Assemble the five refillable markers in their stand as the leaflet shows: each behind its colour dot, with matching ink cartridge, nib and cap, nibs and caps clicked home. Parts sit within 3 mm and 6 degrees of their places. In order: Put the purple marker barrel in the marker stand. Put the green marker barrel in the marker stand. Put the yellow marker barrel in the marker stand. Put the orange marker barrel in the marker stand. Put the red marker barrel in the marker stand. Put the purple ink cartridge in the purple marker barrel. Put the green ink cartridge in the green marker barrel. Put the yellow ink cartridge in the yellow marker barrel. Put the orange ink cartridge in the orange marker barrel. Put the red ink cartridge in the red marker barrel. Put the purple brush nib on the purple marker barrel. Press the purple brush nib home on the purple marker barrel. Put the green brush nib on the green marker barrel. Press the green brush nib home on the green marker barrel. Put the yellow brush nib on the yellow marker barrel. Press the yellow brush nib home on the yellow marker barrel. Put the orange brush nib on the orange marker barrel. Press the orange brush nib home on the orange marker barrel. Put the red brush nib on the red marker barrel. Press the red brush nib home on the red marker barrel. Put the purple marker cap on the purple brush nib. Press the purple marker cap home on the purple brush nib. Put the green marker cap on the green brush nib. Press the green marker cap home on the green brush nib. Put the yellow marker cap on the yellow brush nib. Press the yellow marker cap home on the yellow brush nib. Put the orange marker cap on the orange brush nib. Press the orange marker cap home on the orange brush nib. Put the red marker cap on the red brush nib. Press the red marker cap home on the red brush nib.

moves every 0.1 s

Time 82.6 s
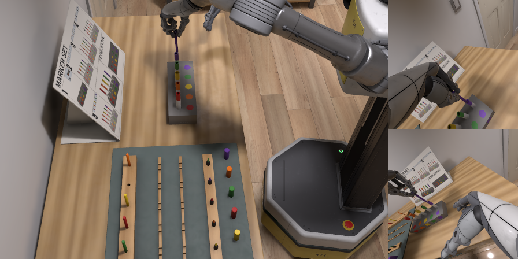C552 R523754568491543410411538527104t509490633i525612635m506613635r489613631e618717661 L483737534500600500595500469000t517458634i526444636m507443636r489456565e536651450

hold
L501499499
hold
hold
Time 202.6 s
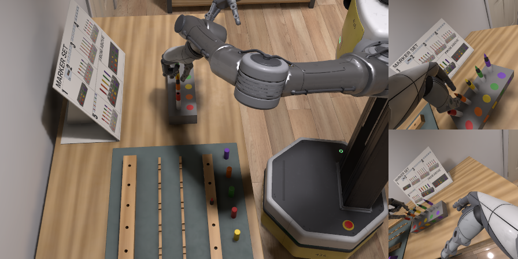C552 R523754568491542410411538527104t509490633i525612635m506613635r489613631e618717661 L485751498499600500595501469009t516468634i517431636m507453576r489456570e536670412

L503473491m499500502e509487492
L506475480500499500500m499500502e514486483
L510485465500498500500m500500502
L512495453500497499500m500500502
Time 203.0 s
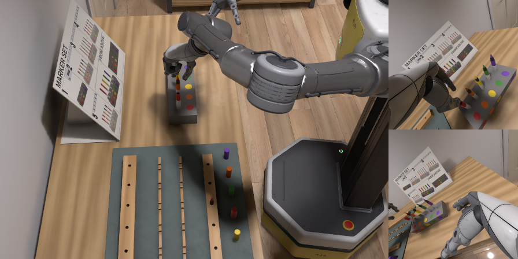C552 R524754568491542410411538527104t509490633i525612635m506613635r489613631e618717661 L488743488499600500596501471009t516468634i517431636m507453578r489457571e542665405

L513501447500497499500m500500502
L514504445500497499500
L515505446500497500500
L515508446500497500500e534505463
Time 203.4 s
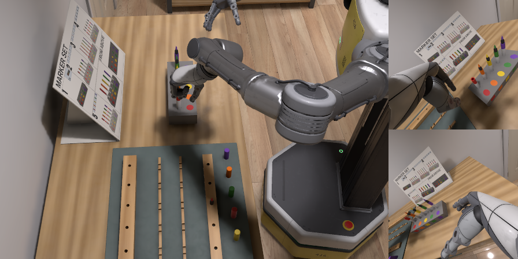C552 R524754568491543410411538527104t509490633i525612635m506613635r489613631e618717661 L494744466499600500597501475009t516468634i517431636m507453580r489457571e555667387

L514510447500497499500
L514512447500497499500
L513514447500497499500
L514516448500497499500
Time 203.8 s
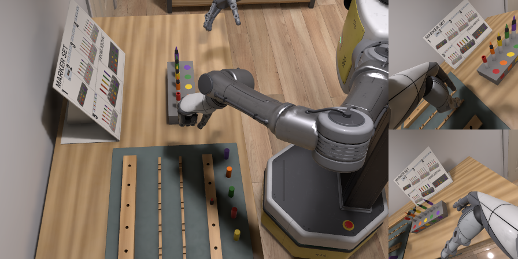C552 R524754568491543410411538527104t509490633i525612635m506613635r489613631e618717661 L500750444500600500598501479009t516468634i517431636m507453580r489457571e571670373

L514516449500496500500
L514516448499496500500
L514516448499497500500
L514516449500497499500
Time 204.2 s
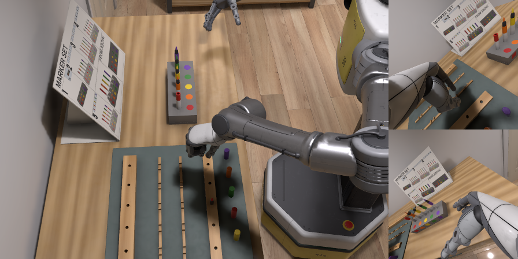C552 R524754568491543410411538527104t509490633i525612635m506613635r489613631e618717661 L506757423500600500599500484009t516468634i517431636m507453580r489457571e588674364

L513516449500497500500
L512518450500497500500
L512522454500497500500
L510523464500497500500
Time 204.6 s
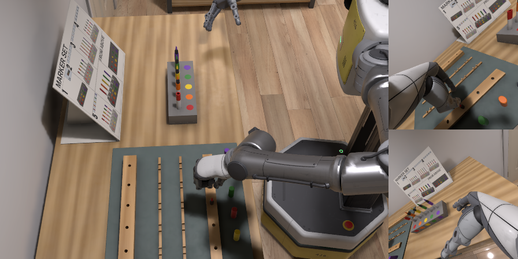C552 R524754568491543410411538527104t509490633i525612635m506613635r489613631e618717661 L511765403500600500599500488009t516468634i517431636m507453580r489457571e601676360

L507522479
L503516491
L501507498
hold
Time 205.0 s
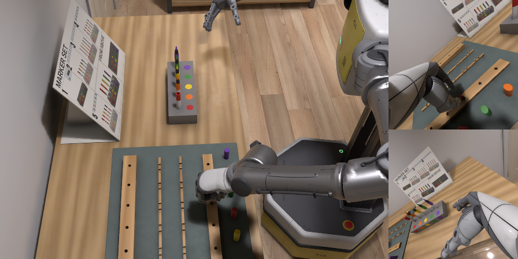C552 R523754568491543410411538527104t509490633i525612635m506613635r489613631e618717661 L511771399500600500599500489009t516468634i517431636m507453580r489457571e602677360

hold
hold
hold
L501499501
L501499502
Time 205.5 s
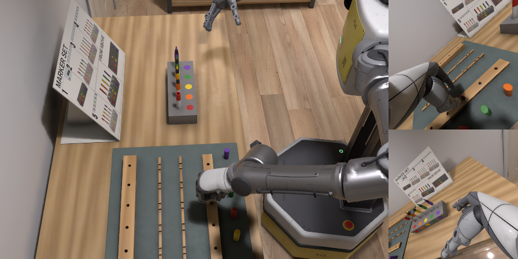C552 R523754568491543410411538527104t509490633i525612635m506613635r489613631e618717661 L512771399500600500599500489009t516468634i517431636m507453580r489457571e602677359

hold
hold
hold
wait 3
L501506502
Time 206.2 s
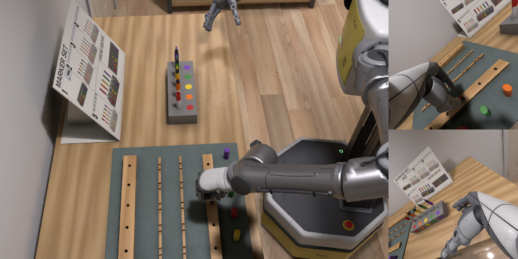C552 R524754568491543410411538527104t509490633i525612635m506613635r489613631e618717661 L512771400500600500599500489009t516468634i517431636m507453580r489457571e602677360

L501514503
L501519502
L501518501i500503500
L501513500t500497501i500506500e488500503
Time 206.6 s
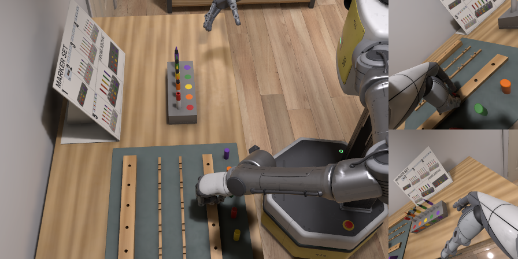C552 R523754568491543410411538527104t509490633i525612635m506613635r489613631e618717661 L512779401500600500599500489008t516467634i517433636m507453580r489457571e597678360

L501506500i500506500
Lt500496500
L502500500t500498499i500503499
Lt500494498i501507498m500500499r500500499
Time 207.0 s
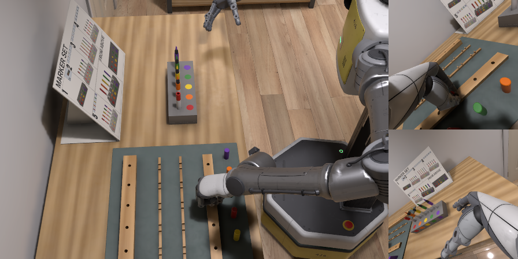C552 R524754568491543410411538527104t509490633i525612635m506613635r489613631e618717661 L512780401500600500599500489003t516464634i517437636m507453580r489457571e596678360

Lt500494499i501508498m500500497r500500497
Lt500495499m500500496
Lt500496499r500500497
Lt500496499m500500497r500500497
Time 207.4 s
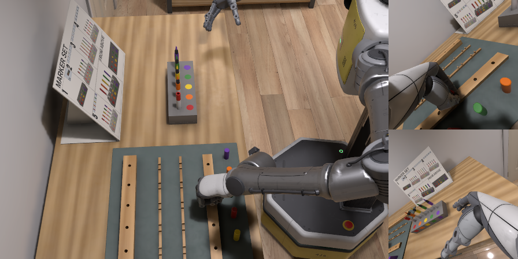C552 R523754568491543410411538527104t509490633i525612635m506613635r489613631e618717661 L512780401500600500599500489001t516462634i517438636m507453576r489457568e596678360

Lt500496499m500500497r500500497
L502498500t500496499m500500497r500499498
L502492500
L501483501t500496499m500500498r500499498
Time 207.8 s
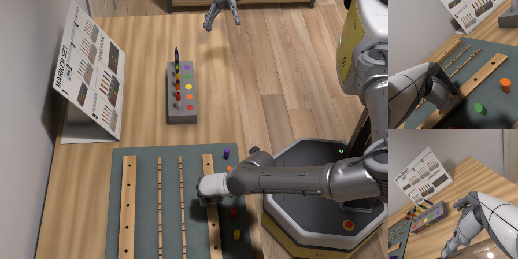C552 R523754568491543410411538527104t509490633i525612635m506613635r489613631e618717661 L512778400500600500599500489001t516463634i517439636m507453573r489456565e597677360

L499474506
L497468514500501500500t500497499i501504498r500499500
L493469528500502500500m500500501
L489473540500503500500t500495499r500500501
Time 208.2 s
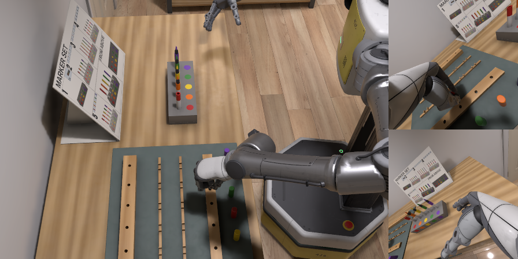C552 R524754568491543410411538527104t509490633i525612635m506613635r489613631e618717661 L509766408500600500599500488001t516464634i518439635m507453572r489455564e599676360

L487479548500503500500i500503500
L486482550500504500500
L487483551500504500500e461493517
L487482551500504500500e460491520
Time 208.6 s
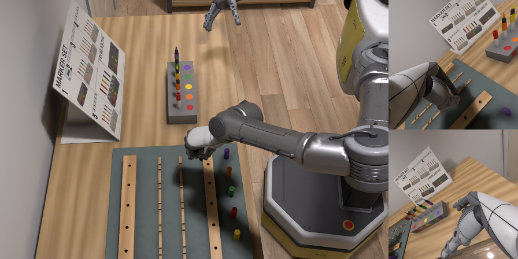C552 R523754568491543410411538527104t509490633i525612635m506613635r489613631e618717661 L503759429500600500598500482001t516463634i517438636m507453573r489455565e585674365

L487482550500503500500t500497499i501504498m500500501r500500501
L487484550500503500500t500498499
L487484550500504501500i500502499m500500502r500500502
L487484550500504501500t500495499i500503499
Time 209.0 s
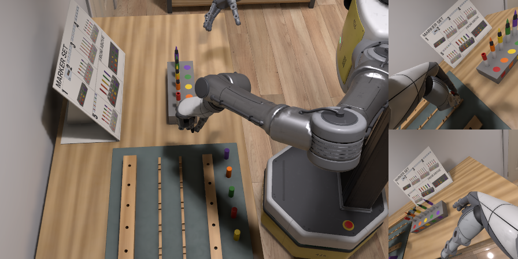C552 R523754568491543410411538527104t509490633i525612635m506613635r489613631e618717661 L497752449500600500597500477002t516464634i517439636m507453575r489455566e569671374

L487485550500504500500e463491532
L487487551500504500500i501504499m500500499r500500499e463491536
L487490551500504501500
L487493550501503501500
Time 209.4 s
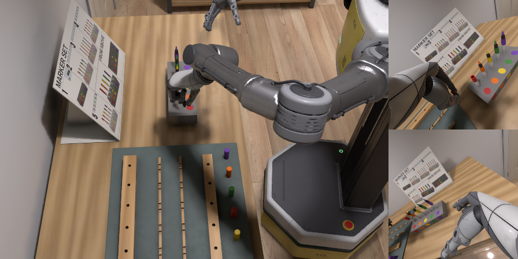C552 R523754568491543410411538527104t509490633i525612635m506613635r489613631e618717661 L490748470500600499596500472001t516463634i518438636m507453574r489455566e554668388

L487497548501503501500
L489501543501503501500
L493507529
L497511515500501501500
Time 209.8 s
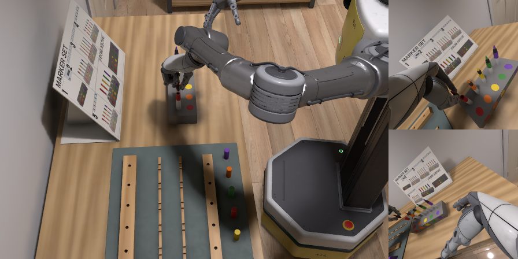C552 R523754568491543410411538527104t509490633i525612635m506613635r489613631e618717661 L486749486500600500595500469001t516463634i518438636m507453574r489455566e543669401

L500509505i500505499m500500499
Li500504499
hold
hold
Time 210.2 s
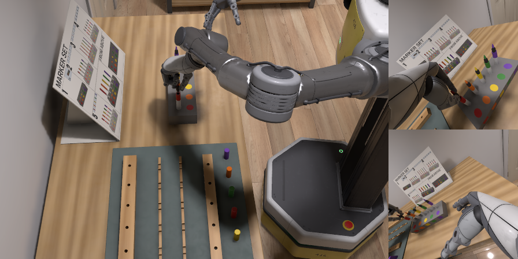C552 R524754568491543410411538527104t509490633i525612635m506613635r489613631e618717661 L486751487499600500595501469001t516463634i517438636m507453573r489455566e542670403

Lt501497499
Li501503499m500500501
L501500498
Lt501495499i500504499
L501499498
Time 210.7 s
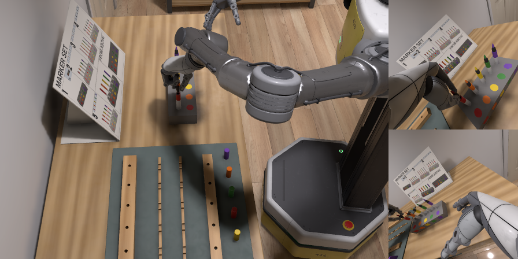C552 R524754568491543410411538527104t509490633i525612635m506613635r489613631e618717661 L486751486499600500595501469001t516463634i517438636m507453574r489455566e542670403

hold
Lt501496499
Lt501497499i501504499
Lt501498499i501503499
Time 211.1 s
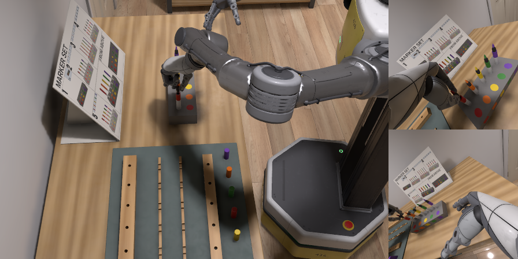C552 R524754568491543410411538527104t509490633i525612635m506613635r489613631e618717661 L486751486499600500595501469001t516463634i517438636m507453574r489455566e542670402

Lt500498499m500500501r500500501
hold
Lt501495499i500504499
hold
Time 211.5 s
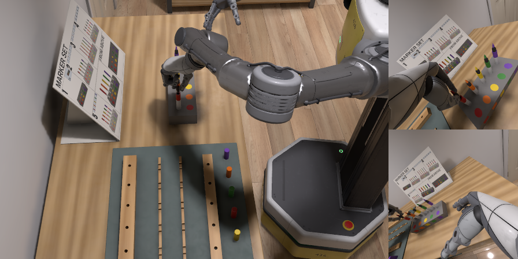C552 R524754568491543410411538527104t509490633i525612635m506613635r489613631e618717661 L486751486499600500595501469001t516463634i517438636m507453575r489455567e542670402

Lm500500499r500500499
Li501505498
L502500499501500501500
L502501498502500503500
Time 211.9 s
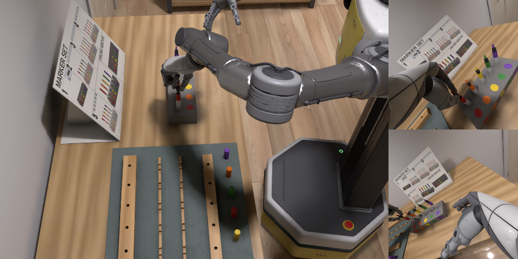C552 R523754568491543410411538527104t509490633i525612635m506613635r489613631e618717661 L486751486498600501595502469001t516463634i517439636m507453574r489455566e542670402

L502501498503500504500e502500497
L502501498503500504500
L502503499501500503500
L502505499
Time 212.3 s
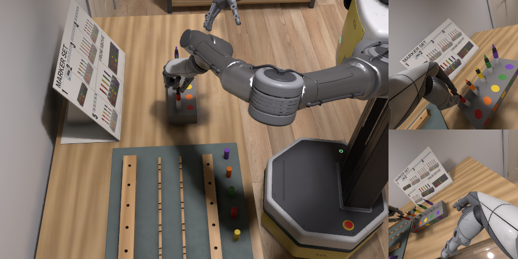C552 R524754568491543410411538527104t509490633i525612635m506613635r489613631e618717661 L486753486493600503595507469001t516463634i517439636m507453574r489455566e543670401

L501506499
L501505499
L501503499
L501501499
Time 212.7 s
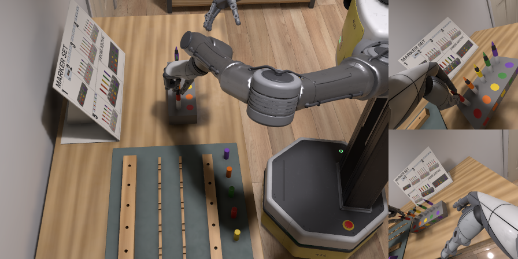C552 R523754568491543410411538527104t509490633i525612635m506613635r489613631e618717661 L486754486493600503595507469001t516463634i517439636m507453574r489455566e542671401

hold
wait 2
L501501499t502494498m500500499
L501502499t501495499r500500499
Lt500498500i500502500
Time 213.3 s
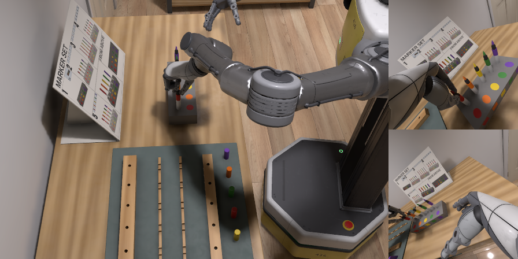C552 R524754568491543410411538527104t509490633i525612635m506613635r489613631e618717661 L486755486493600503595507469001t516463634i517438636m507452573r489455565e542672401

Lt500501500i500499500m500500501r500500501
Lt500501500r500500501
Lt500501500
Lt500501500i500499500
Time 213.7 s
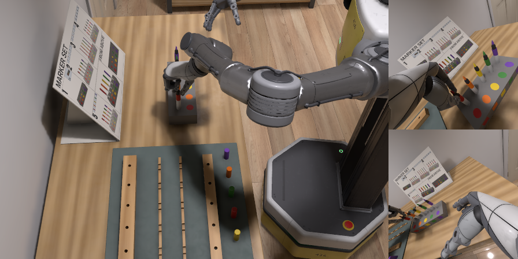C552 R524754568491543410411538527104t509490633i525612635m506613635r489613631e618717661 L486755486493600503595507469003t516464634i517437636m507452575r489455566e542672401

Lt499504500i499497500
hold
Lt500502500i500496500m500500501r500500501
Lt500499500i500497500m500500502r500501503
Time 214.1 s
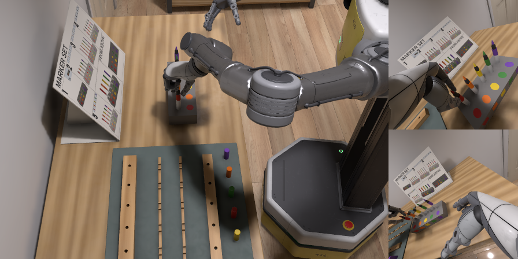C552 R524754568491543410411538527104t509490633i525612635m506613635r489613631e618717661 L486755486493600503595507469008t516467634i517434636m507452575r489455566e542672401

Lm500500502r500501504
L500496499499500497500m500500502r500501504
L500493500498500494500t501498500i500502500m500501504
L500493500498500495500t501495500i500505500
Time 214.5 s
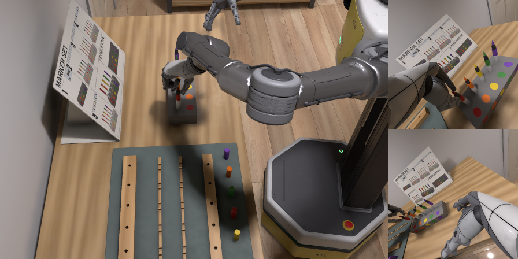C552 R524754568491543410411538527104t509490633i525612635m506613635r489613631e618717661 L486754486499600501595502469006t516465634i517433636m507453579r489457571e542671402

Lt501495500i500506500
Lt501495500i501505500
Lt500497499i500504499
Lt501492497i502509497m500500498r500500498
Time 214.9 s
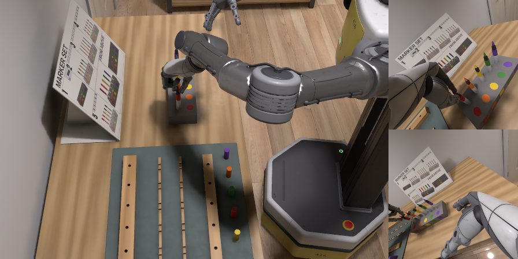C552 R524754568491543410411538527104t509490633i525612635m506613635r489613631e618717661 L486753486499600501595501469000t517461634i517438636m507453580r489457571e542670402

Lt501486495i502514494m500500496r500500497
Lt501485495i502515494r500500497
L501500499t501485495m500500496r500500497
L501501499t501485495i502513495m500500497r500500497
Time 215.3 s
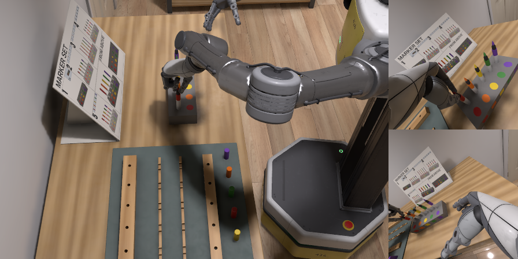C552 R524754568491543410411538527104t509490633i525612635m506613635r489613631e618717661 L486754486499600501595501469000t517460634i517440635m507453575r489457567e542670402

L501503499t501485495m500500497r500500497
L501506499t501485495m500500497r500499497
L501508499t501485495m500500497r500499497
L501509499t501485495m500500497r500499497
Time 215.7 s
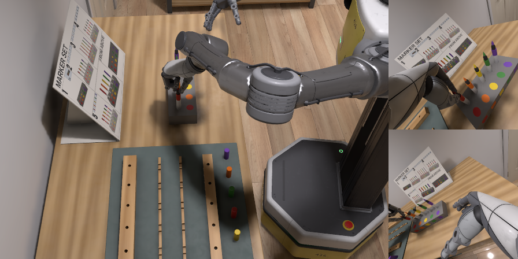C552 R524754568491542410411538527104t509490633i525612635m506613635r489613631e618717661 L486754486499600501595501469000t517460634i517440635m507453572r489456563e541671403

L500511498t501485495m500500497
L500510498t501485495m500499497r500499498
Lt501486495
L501505498t501486495r500498499
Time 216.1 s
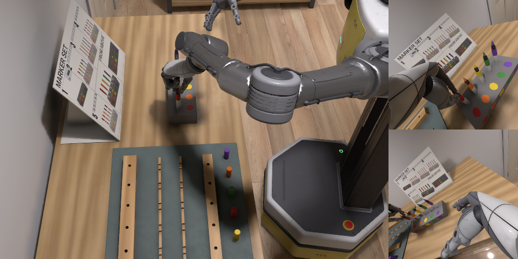C552 R524754568491542410411538527104t509490633i525612635m506613635r489613631e618717661 L486754486499600501595501469000t517460634i517439635m507452568r489454560e541671403

L501500498t501486495m500499499
L501497498t501486495
L501495498t501486495
L502495499t501486495
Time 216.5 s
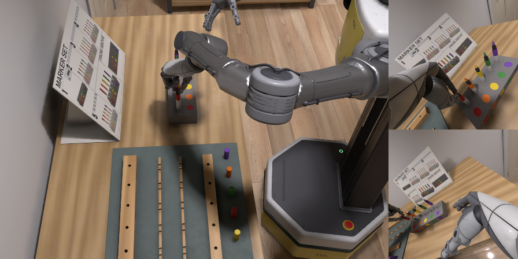C552 R523754568491543410411538527104t509490633i525612635m506613635r489613631e618717661 L485753486500600501595501469000t517460634i517440635m507451568r489453560e542671402

L502496499t501486496i502514495
Lt501486496
Lt501486495
Lt501486495
L501501499t501486495
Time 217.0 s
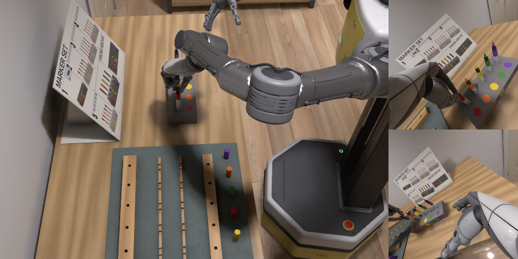C552 R523754568491543410411538527104t509490633i525612635m506613635r489613631e618717661 L486753486499600501595501469000t517460634i517440635m507451568r489453560e542670402

L501502499t501489496i502511496
Lt500496499i500504499
Lt500501500i500499500
hold
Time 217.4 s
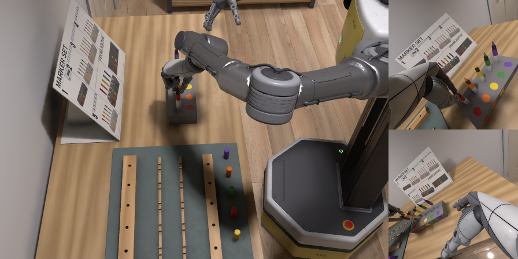C552 R524754568491543410411538527104t509490633i525612635m506613635r489613631e618717661 L486753486499600501595501469000t517461634i517439636m507451568r489453560e542671402

Li500499500
Lt500501500
Lt500503500i500497500
Lt499505500i499494500m500501503r500501503
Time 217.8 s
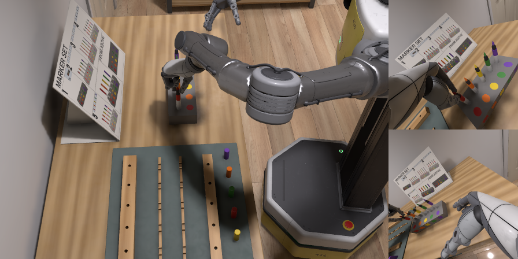C552 R524754568491543410411538527104t509490633i525612635m506613635r489613631e618717661 L486753486499600501595501469002t516463634i517437635m507451568r489453560e542671402

Lm500501504r500503506
Lm499501508r500503507
Lt500501500m499501504r500502507
Lt500501500
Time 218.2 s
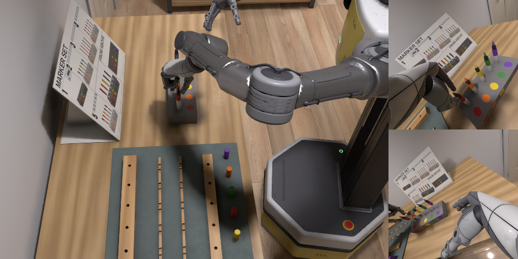C552 R524754568491543410411538527104t509490633i525612635m506613635r489613631e618717661 L486753486499600501595501469008t516467634i516431636m507453575r489457568e542671402

Lm500500502r500500503
L501494500m500499504e500495502
L501487499
L502478497m500500502
